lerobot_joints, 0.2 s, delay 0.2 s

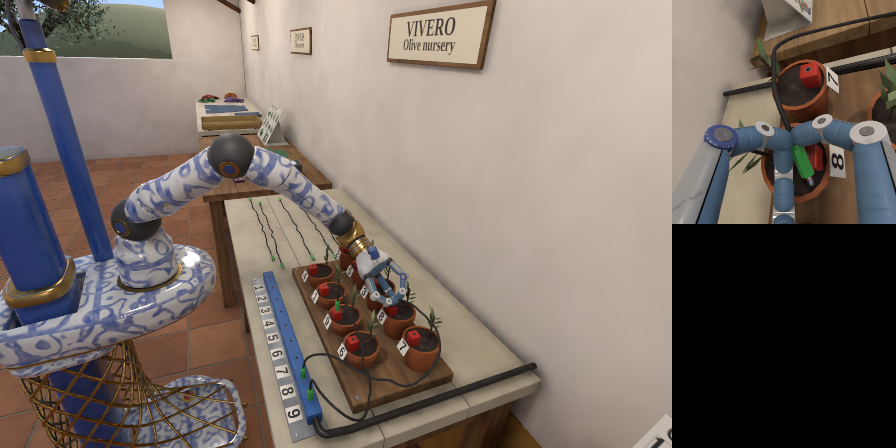R joints 43 51 29 90 -107 57 -86, 597 -408 143, 24 -82 -52, -60 29 -74, 1, tips 0 0 132, 11 9 132, -9 5 131. Torso joints 524. Base. Camera 143 -928 680, 41 79 -45, 89 -45 3
{"j1.pos": 42.6, "j2.pos": 51.0, "j3.pos": 28.9, "j4.pos": 90.2, "j5.pos": -107.1, "j6.pos": 57.4, "j7.pos": -85.6, "grip.pos": 1, "thumb_x.pos": 0.0, "thumb_y.pos": 0.4, "thumb_z.pos": 131.8, "index_x.pos": 11.4, "index_y.pos": 9.1, "index_z.pos": 131.9, "middle_x.pos": -9.3, "middle_y.pos": 5.2, "middle_z.pos": 130.8, "t1.pos": 523.8, "forward.pos": 0.0, "left.pos": 0.0, "turn_left.pos": 0.0}

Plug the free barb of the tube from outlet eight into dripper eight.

{"j1.pos": 42.5, "j2.pos": 50.9, "j3.pos": 29.9, "j4.pos": 92.6, "j5.pos": -108.1, "j6.pos": 59.1, "j7.pos": -83.6, "grip.pos": 10, "thumb_x.pos": 0.0, "thumb_y.pos": 18.3, "thumb_z.pos": 114.9, "index_x.pos": -12.7, "index_y.pos": -6.7, "index_z.pos": 108.8, "middle_x.pos": 11.6, "middle_y.pos": -6.8, "middle_z.pos": 109.8, "t1.pos": 523.0, "forward.pos": 0.0, "left.pos": 0.0, "turn_left.pos": 0.0}
